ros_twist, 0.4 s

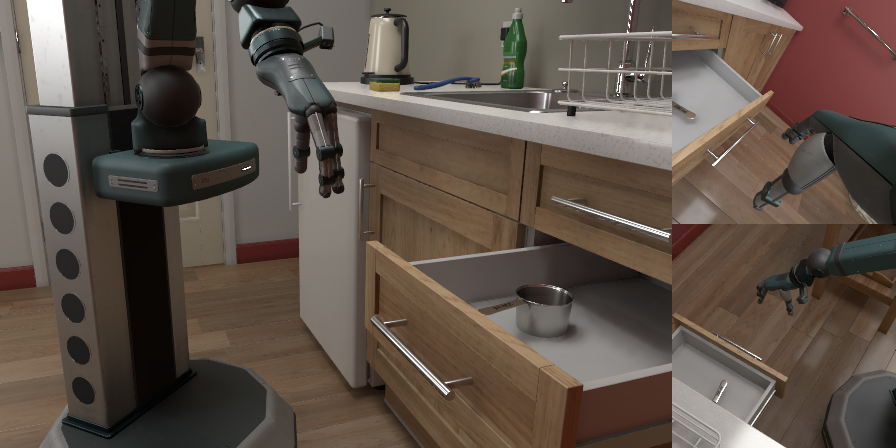R 500 -268 248, 1 11 -99, 75 -66 -6, 88, tips 15 -3 125, 21 98 127, 4 101 126. Camera 817 -896 383, -40 87 -27, 91 42 0

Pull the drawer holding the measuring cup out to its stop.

twist: {linear: {x: 0.066, y: -0.031, z: -0.100}, angular: {x: 0.59, y: 0.04, z: -0.88}}
gripper: {position: 0.080}
thumb: {thumb_x: 0.000, thumb_y: 0.015, thumb_z: 0.001}
index: {index_x: -0.001, index_y: -0.019, index_z: -0.001}
middle: {middle_x: 0.000, middle_y: -0.013, middle_z: 0.001}
